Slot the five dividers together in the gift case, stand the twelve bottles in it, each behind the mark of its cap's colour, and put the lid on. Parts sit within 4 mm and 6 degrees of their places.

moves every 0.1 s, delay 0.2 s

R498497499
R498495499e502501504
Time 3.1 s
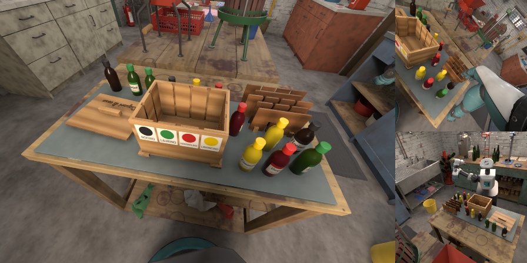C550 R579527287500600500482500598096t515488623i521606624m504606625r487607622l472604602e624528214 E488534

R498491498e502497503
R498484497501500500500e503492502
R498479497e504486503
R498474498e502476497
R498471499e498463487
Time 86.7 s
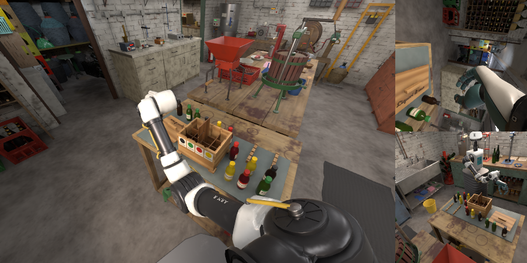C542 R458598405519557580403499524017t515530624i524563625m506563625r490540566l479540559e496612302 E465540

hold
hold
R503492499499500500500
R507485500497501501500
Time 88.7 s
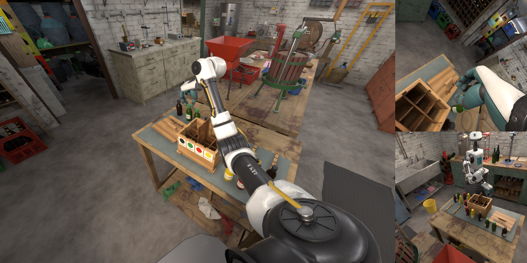C542 R493595406499599514410494542017t515530624i524563625m506563625r490540566l479540559e534594329 E465540

R528511498482504508500
R527512498483504509500
R526513497483504509500
R526515497482505508500
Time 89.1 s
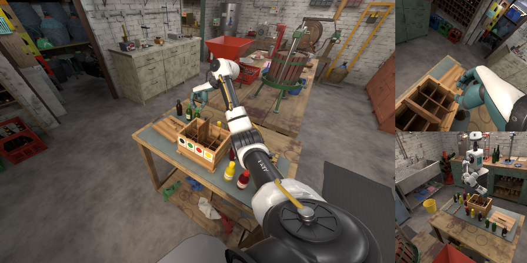C542 R505601405486598486413495550017t515530624i524563625m506563625r490540566l479540559e544589331 E465540

R526516496482504508500
R525517494484504508500
R522518492488503506500
R517517492493502503500
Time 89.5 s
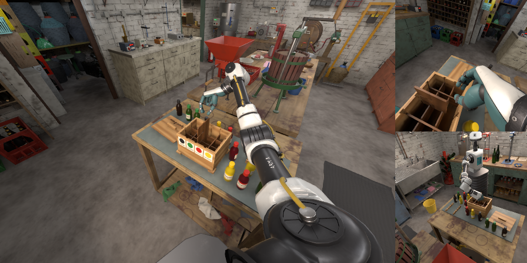C542 R515607403473589464417498556017t515530624i524563625m506563625r490540566l479540559e550585332 E465540

R508514492497501501500
R500509492499500500500
R497504494
R498500496
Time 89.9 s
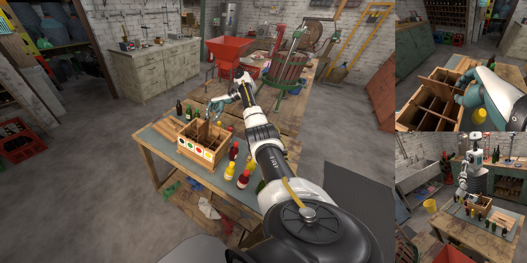C542 R522613401467582454419500558017t515530624i524563625m506563625r490540566l479540559e554584331 E465540

hold
hold
hold
R498502495
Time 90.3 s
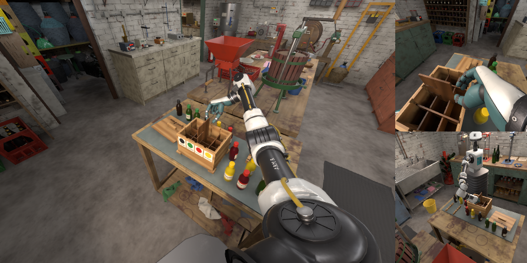C542 R522616400467582453419500558017t515530624i524563625m506563625r490540566l479540559e555586330 E465540

R497507492
R495514489
R494517487
R493518486500500501500
R493516487t500505500i500496500m500495500
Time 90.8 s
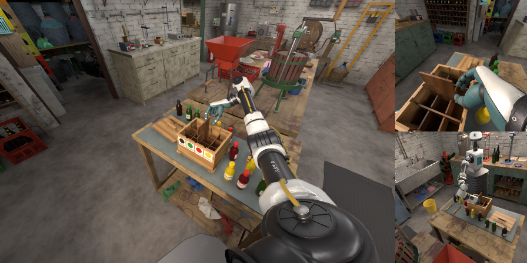C542 R521618398467582454419500558017t515530624i524563625m506563625r490540566l479540559e557589328 E465540

R494513490
R495508492i500496500m500495500
R497503495t500504500i500496500m500495500
Rt500504500i500496500m500495500
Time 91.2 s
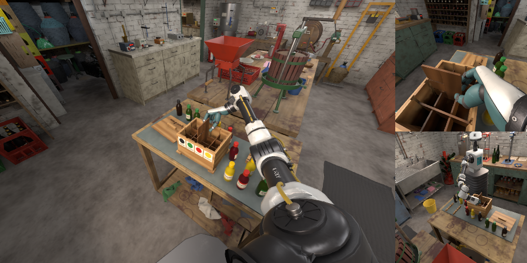C542 R518626394466582453419500558011t515534624i524560625m506560625r490540566l479540559e560595324 E465540

Rt500504500i500496500m500495500
Rt500501500i499496500m500499500
Rt500499500i499495500
Rt500503499i499499500m500497499
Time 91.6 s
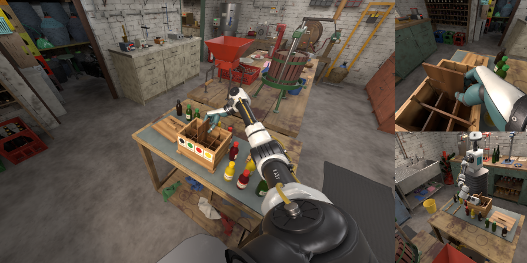C542 R517627393466582453419500558003t515537625i524556625m506555626r490540566l479540559e561596323 E465540

Rt501509498i499499499m500495498r500500498l500500499
R500495498t501513496i499498498m500494497r500500497l500500497
R500488498t501513496i499496498m499494497
R500476498i499494498m499493497r500500497l501500497
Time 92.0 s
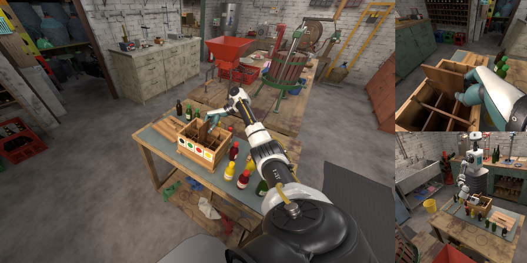C542 R517627393466582453419500558002t515537625i523554626m506554626r490540566l479540559e561596323 E465540

R500465498r500500497
R500461498502500499500l501501498
R499464498505500496500i499495498r500500497l500500498
R499471497509500493500
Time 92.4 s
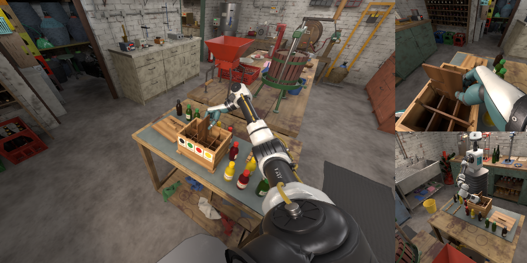C542 R517620393466582454419500558001t515538625i523554625m506553626r490540562l479540556e562594324 E465540

R498480496513500491500r500501497l500500498
R498486496515500490500
R498489496516500489500
R498489496516500489500t500512496r500501498l500501499
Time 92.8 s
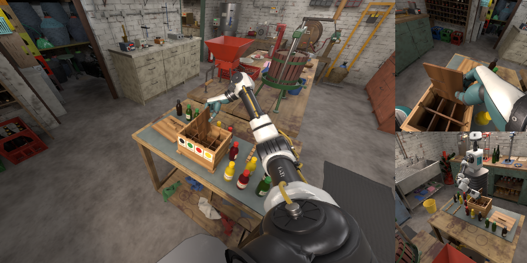C542 R517609393474589464419500558001t515538625i523554625m506553626r490540559l479540553e565592323 E465540

R497490495516500489500
R496490494516500489500
R496491493516500488500r499501499l500501499
R496491492517500488500
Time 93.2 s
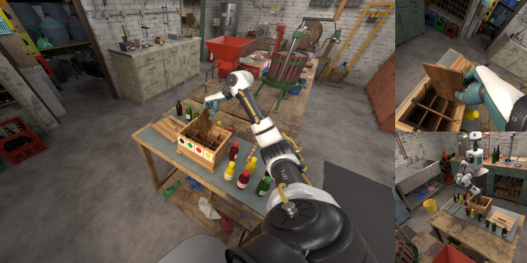C542 R517606393488598484419500558001t515538625i523554625m506553626r490542557l478541552e569594321 E465540

R495491491516500489500
R495492491516500489500
R495492492516500488500
R494493492516500488500
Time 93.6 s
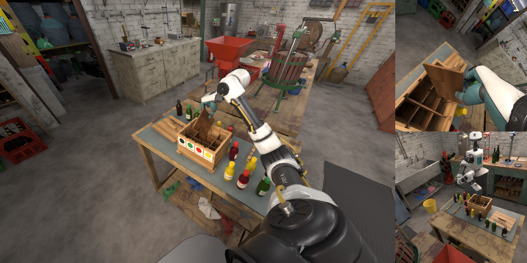C542 R516603391505600507419500558001t515538625i523554625m506553626r490542556l478542551e569598318 E465540

R494493492517500488500
R495493492517500488500
R495493492516500488500
R495494492516500488500
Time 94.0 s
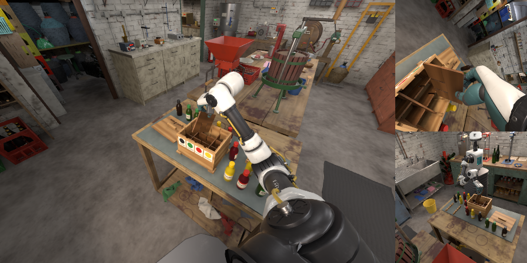C542 R515600389520593529419500558001t515538625i523554625m506553626r489542556l478542551e562607316 E465540

R495494492516500488500
R495494492517500488500
R495495492517500488500
R495498492517500488500
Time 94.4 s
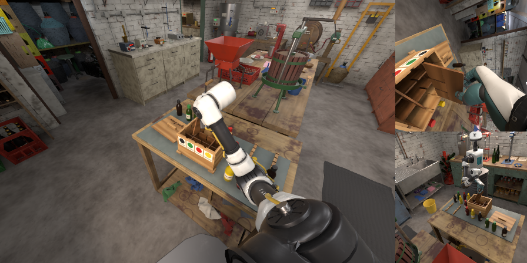C542 R514598387535580549418500558000t515538625i523554625m506553626r489542556l478542551e548617310 E465540

R495501492516500488500
R496504493514501490500
R498507495510501493500
R500508498506500496500
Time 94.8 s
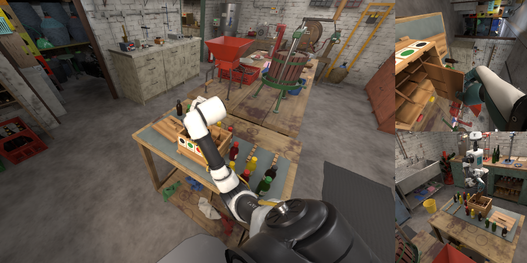C542 R512597385546560565418500558000t515538625i523554625m506553626r489542556l478542551e535626300 E465540

R500506499
R500504499
R499502499
R499501499
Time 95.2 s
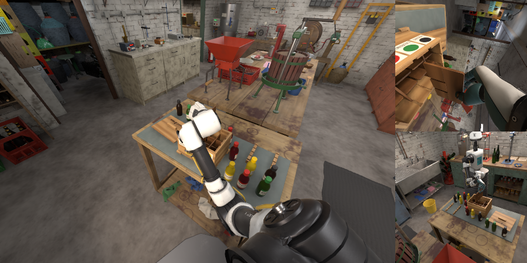C542 R512600385550550570418500558000t515538625i523554625m506553626r489542556l478542551e532630292 E465540

hold
Rt499512496i500496499r500501500
hold
hold
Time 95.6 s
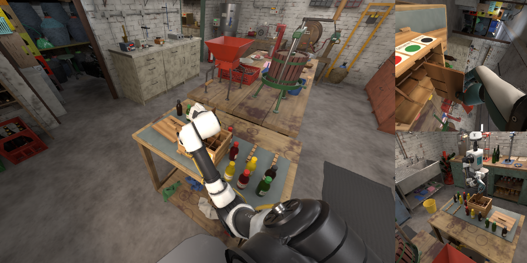C542 R512601385550551570418500558000t515538625i523554625m506553626r489542556l478542551e533631291 E465540

hold
hold
hold
R498500498498498500500
R498502498497496499500
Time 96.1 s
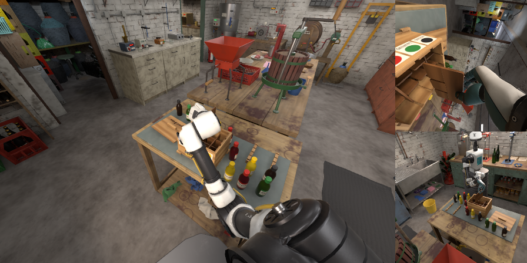C542 R512601385550551570418500558001t515538625i524554626m506553626r490543556l478542551e533631291 E465540

R498504498497496499500
R499504498499498500500
R499504498
R499505498
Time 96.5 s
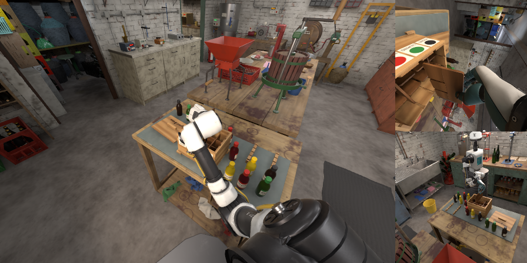C542 R512603385547553571416503554001t515538625i524554626m506553626r490543556l478542551e534630292 E465540

R498505497
R497505496
R499505498498500501500
R501506501496500503500
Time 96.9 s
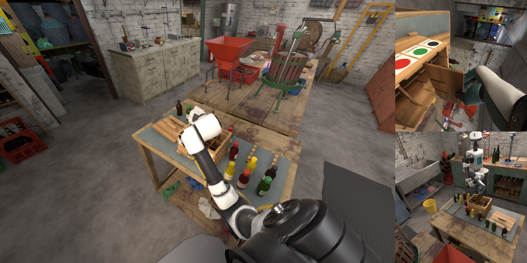C542 R511605384547553571416502554001t515538625i524554626m506553626r490543556l478542551e535631290 E465540

R503506503495500503500
R503506503496500503500
R502503502497500502500
hold
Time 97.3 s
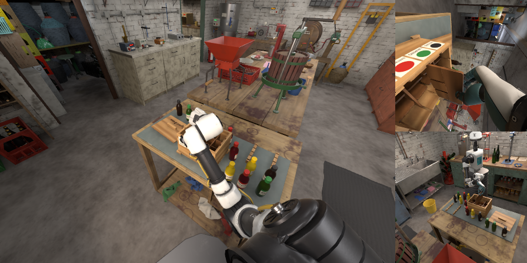C542 R512608385545558568416502554001t515538625i524555626m506553626r490543556l478542551e538631291 E465540

hold
hold
hold
hold
hold
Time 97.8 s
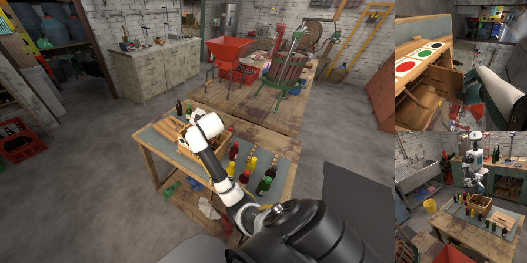C542 R512609386544560567416502554001t515538625i524555626m506553626r490543556l478542551e541630292 E465540

R499498499
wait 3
R499506499
R499514499
R500523499499500501500
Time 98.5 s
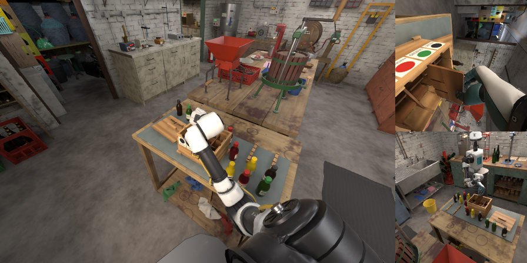C542 R512609386544560567416502554001t515538625i524555626m506553626r490543556l478542551e540630292 E465540

R500526499496500503500
R500522500491500506500
R501514500486500509500
R501509501483500511500
